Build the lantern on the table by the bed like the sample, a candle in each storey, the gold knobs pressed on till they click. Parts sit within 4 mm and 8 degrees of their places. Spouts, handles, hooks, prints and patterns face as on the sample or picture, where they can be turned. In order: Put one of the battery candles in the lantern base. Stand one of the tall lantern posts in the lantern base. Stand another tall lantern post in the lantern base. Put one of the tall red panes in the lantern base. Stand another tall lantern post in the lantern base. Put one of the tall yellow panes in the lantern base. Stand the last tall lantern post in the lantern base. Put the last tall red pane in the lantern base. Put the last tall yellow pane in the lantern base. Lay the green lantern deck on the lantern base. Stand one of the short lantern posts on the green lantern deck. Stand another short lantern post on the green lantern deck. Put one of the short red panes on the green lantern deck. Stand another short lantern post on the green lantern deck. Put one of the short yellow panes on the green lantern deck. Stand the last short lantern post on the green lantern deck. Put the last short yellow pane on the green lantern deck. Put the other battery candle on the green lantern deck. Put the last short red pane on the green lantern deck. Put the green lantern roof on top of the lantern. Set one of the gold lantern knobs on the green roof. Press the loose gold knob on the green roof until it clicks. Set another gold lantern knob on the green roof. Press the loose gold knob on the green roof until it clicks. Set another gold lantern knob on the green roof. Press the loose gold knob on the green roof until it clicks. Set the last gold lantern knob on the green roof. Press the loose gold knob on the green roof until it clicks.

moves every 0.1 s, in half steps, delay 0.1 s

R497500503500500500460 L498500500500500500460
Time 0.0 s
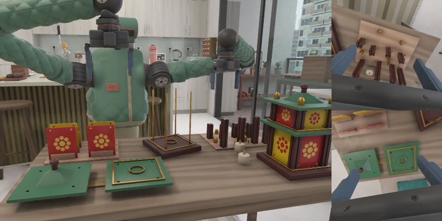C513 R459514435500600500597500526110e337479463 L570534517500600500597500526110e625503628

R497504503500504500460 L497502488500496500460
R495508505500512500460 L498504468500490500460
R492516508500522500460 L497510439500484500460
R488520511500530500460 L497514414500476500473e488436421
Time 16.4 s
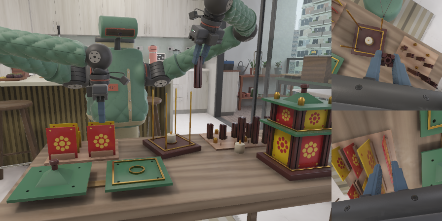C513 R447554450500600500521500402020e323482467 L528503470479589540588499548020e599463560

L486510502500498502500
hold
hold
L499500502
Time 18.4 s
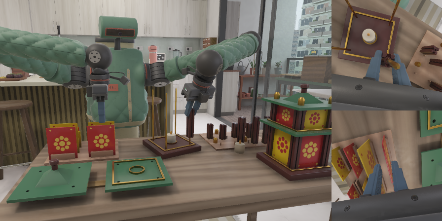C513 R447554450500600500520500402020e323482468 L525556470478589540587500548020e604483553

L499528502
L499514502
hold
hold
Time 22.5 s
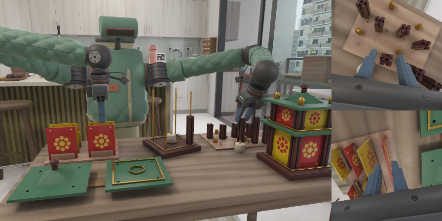C513 R447554450500600500520500402020e323483468 L579562481482589541591500541038e620496580

L499512502
hold
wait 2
L498498500500500500461
hold
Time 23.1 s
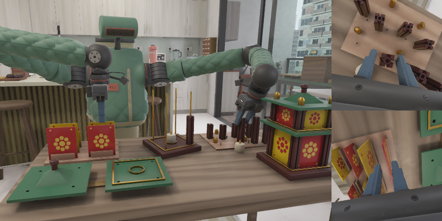C513 R447554450500600500520500402020e323482467 L579564481482589541591500541038e619496580

hold
hold
hold
hold
L499490502
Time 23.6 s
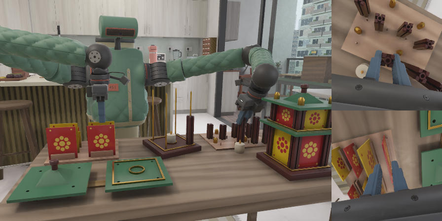C513 R447554450500600500520500402020e323482467 L579564481482589541591500541020e619496580

L499472502
L496450501
L492430500
L485412498e486464485
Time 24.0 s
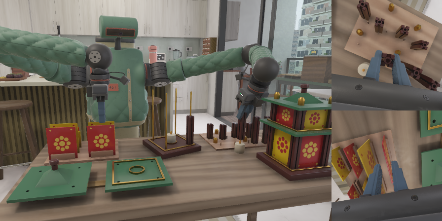C513 R447554450500600500520500402020e323482468 L579554481482589541591500541020e619493581

L474404494e482458478
L460400490e478456471
L451408486e477460465
L440414482500498500500e471454458
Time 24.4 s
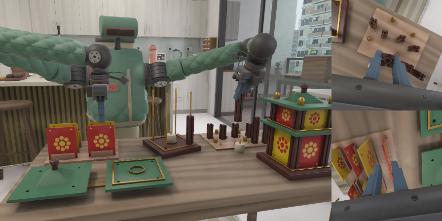C513 R447554450500600500520500402020e323483468 L571534478482589541591500541020e616485578

L429420481
L420426479500496500500
L416434478
L413442475e458458443
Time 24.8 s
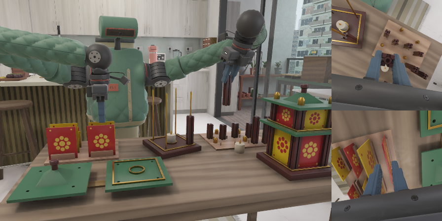C513 R447554450500600500520500402020e323482468 L556518474481589541590500543020e610476571

L409450474500498502500e454456440
L404454473500496502500e451458438
L404458473500496500500e451464438
L402458473500496500500e449466437
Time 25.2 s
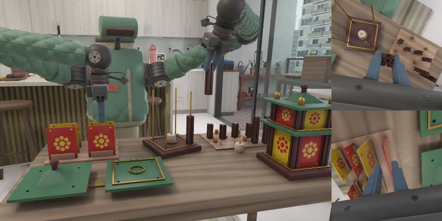C513 R447554450500600500520500402020e323482467 L536508468480589541589500545020e601467560

L402462473e447468437
L400464472500496500500e442468436
L400470472e440472437
L402482473498496500500e440478437
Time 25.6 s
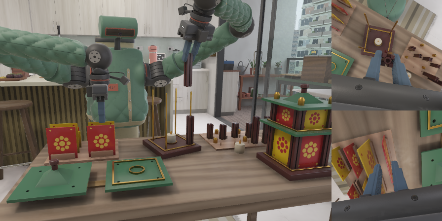C513 R447554450500600500520500402020e323482467 L516500461479589541588499547020e590459550

L413500475e448488441
L438516483e463500452
L465524492e479506466
L489522499
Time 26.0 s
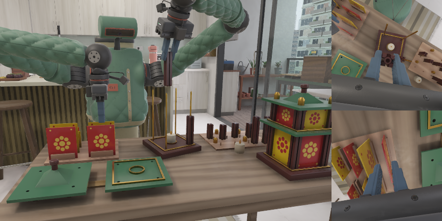C513 R446554450500600500521500402020e323482467 L502502457479589540588500548020e583457542

L499512502
hold
hold
hold
hold
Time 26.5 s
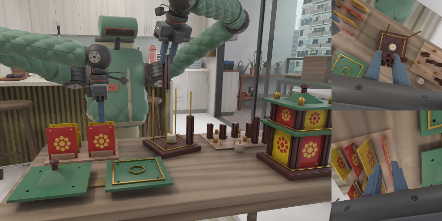C513 R446554450500600500520500402020e323482468 L502504457478589540588500548020e583458542

hold
L503502503
hold
hold
hold
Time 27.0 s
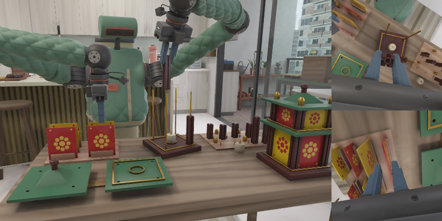C513 R447554450500600500520500402020e323482467 L502504457478589540588500548020e584458542

R500514502 L499514502500498500500
R500528502500502500500 L500526502502498500500
R500536502 L500534500
R500534500 L500538500
R500528502 L499552502e500520484
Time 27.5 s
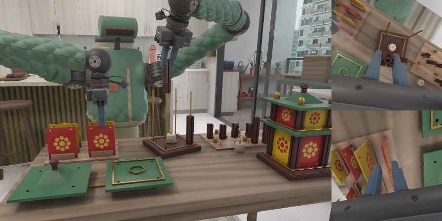C513 R447560450500600500520500402020e323485466 L502509457478589540587499549020e585461541

R500520502 L499570504e502526483
R500510502 L501586504e505534478
L500598502e506542474
L500602502e505544472
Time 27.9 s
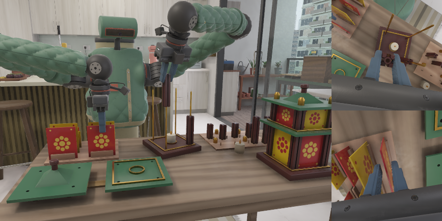C513 R447563450500600500520500402020e324486466 L502524457478589540587499548020e587467539

L500604502e503546472
L500600502e504546474
L500598502e501546473
L499584502e500540475
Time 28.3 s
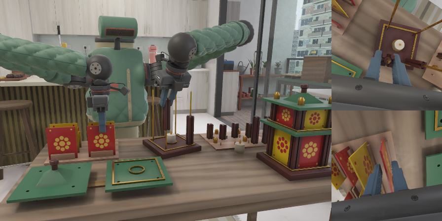C513 R447563450500600500520500402020e323487466 L502546457478589540587499549020e588475535

L499572502e498534478
L500550502
L500528502
L500512502
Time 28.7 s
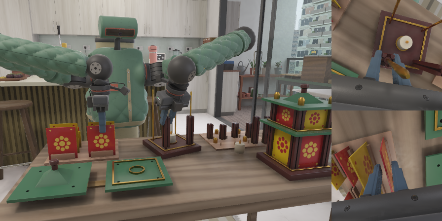C513 R447563450500600500520500402020e323487466 L502559457478589540587499549020e589480533

hold
L500502502
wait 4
R501500504
hold
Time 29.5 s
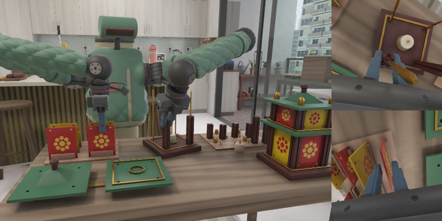C513 R447563450500600500520500402020e324487466 L502560457478589540587499549020e589480533

hold
hold
R500500502500500500480 L499502502500500500518
hold
hold
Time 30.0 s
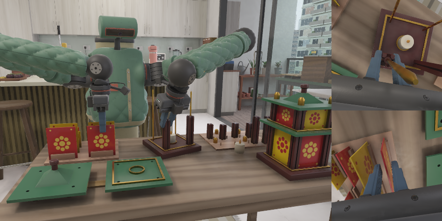C513 R447563450500600500520500402008e324486466 L502560457478589540587499549035e589481533

hold
hold
hold
L500490502
L500470502
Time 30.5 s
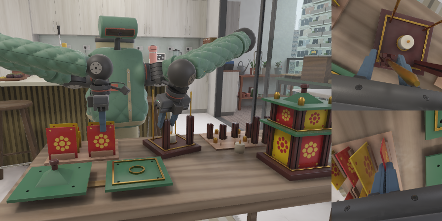C513 R447563450500600500520500402002e324486466 L502559457478589540587499549038e589480533

L500450502e492480502
L500438502e488474501
L499422502e489470505
L499408502e487468505
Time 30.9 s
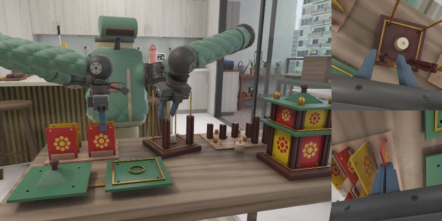C513 R447563450500600500520500402002e324486466 L502546457478589540587500549038e588474535

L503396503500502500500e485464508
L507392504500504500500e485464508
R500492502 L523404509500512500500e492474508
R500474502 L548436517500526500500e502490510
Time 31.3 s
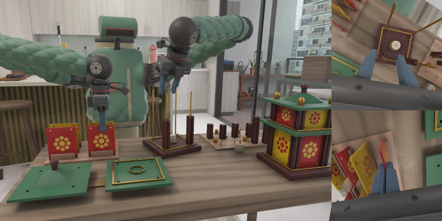C513 R447562450500600500520500402002e324486466 L504525458480589541589500545038e587466540

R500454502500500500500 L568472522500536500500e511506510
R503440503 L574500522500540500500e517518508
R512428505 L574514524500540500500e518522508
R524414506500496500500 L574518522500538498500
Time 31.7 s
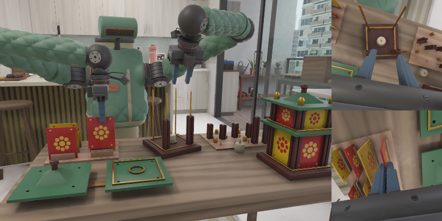C513 R448550450500600500520500402003e324481468 L519522462491589545598500519038e592468545

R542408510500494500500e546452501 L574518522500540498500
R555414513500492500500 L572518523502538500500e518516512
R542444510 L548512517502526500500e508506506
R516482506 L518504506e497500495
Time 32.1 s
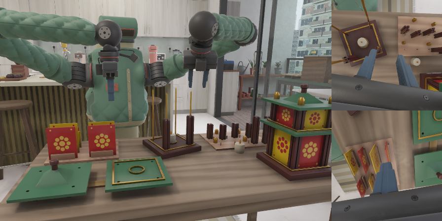C513 R457534452500600500524500403000e332472468 L533525466502589546600500495038e597471549

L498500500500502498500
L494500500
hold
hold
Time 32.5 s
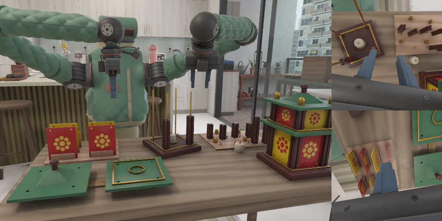C513 R457534452500600500524500403000e332472468 L533525466503589546600500494038e597471549

R497502503500500500520 L501502504500502500500
R485512500500502500500 L512504505500508500500
R472526495500504500500 L525506508500514500500e496490501
R461546491500504500500 L543510514500522500500e497480513
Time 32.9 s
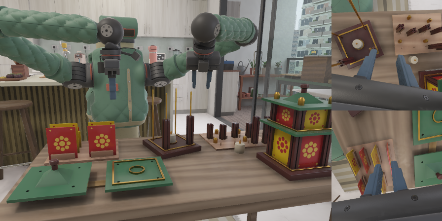C513 R455536452500600500523500403020e330473468 L536526466505589545599500489038e597470551

R457562492500506500500 L556510517500530500500e507492519
R466572496 L565514519500536500500e517512518
R481570497 L571516519500538498500e520516522
R492556500 L571516519500538498500e513496528
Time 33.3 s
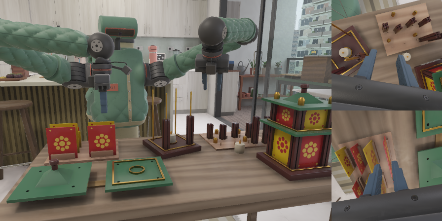C513 R448550450500600500520500402020e324480468 L549529470516589543594500465038e601470557

R496534501 L571514519500538500500e510490531
R499514502 L567512520500538500500e516500529
R497506503 L569516519500538500500e522518529
L568516518500538500500e524522529
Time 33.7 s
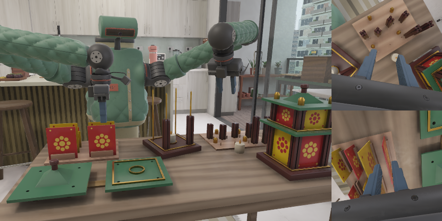C513 R448554450500600500520500402020e324482467 L564532473527589537580500441038e606471566

R498502500 L570518517500538500500e525524533
L570514517500538498500e523522535
L567514518500538498500e524526537
L564514517500538500500e522524538
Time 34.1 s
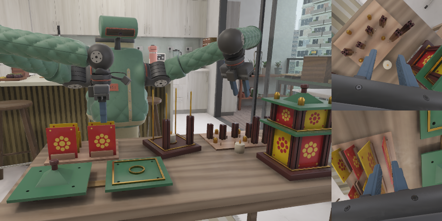C513 R448554450500600500520500402020e324482467 L579535477536589528561500421038e612476576

L566514516500538500500e523526542
L566516516498538500500e521526542
L568520516500538498500e524534545
L566526516500538498500e525546543
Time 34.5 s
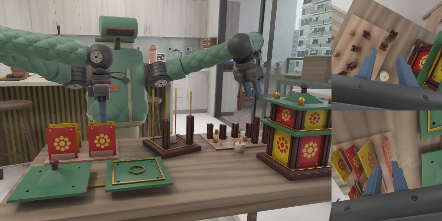C513 R448554450500600500520500402020e324482467 L594539480542589517537500407038e618483588

L564534517500538500500
L557544514500534500500
L547550513500528500500
L529548509500518498500
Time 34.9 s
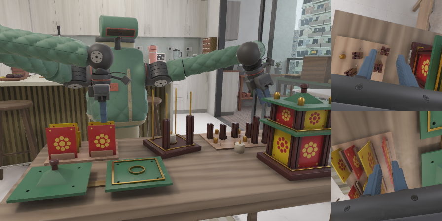C513 R448554450500600500520500402020e324482467 L607548482544589506513500401038e623493599

L511536503
L500518502
L498506500500500500500
hold
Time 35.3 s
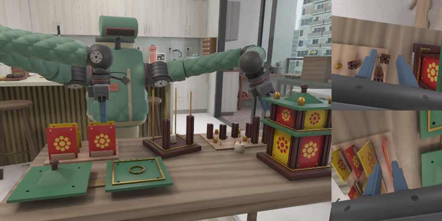C513 R448554450500600500520500402020e324482467 L608553483545589505510500400038e624495600

hold
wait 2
L496498501
R496500501 L494498501
hold
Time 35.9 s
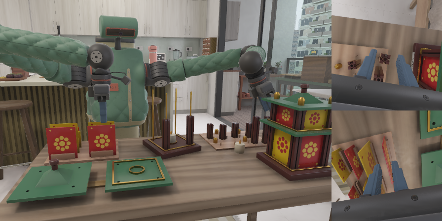C513 R448554450500600500520500402020e324482467 L608552483545589505510500400038e624495600

hold
hold
R496516501
R496528501
R496536501
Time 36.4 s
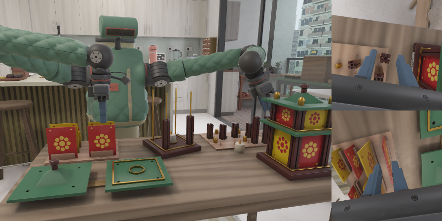C513 R448556450500600500520500402020e324484467 L608552483545589505510500400038e624495600

R498534500498502500500
R499530502
R499520502
hold
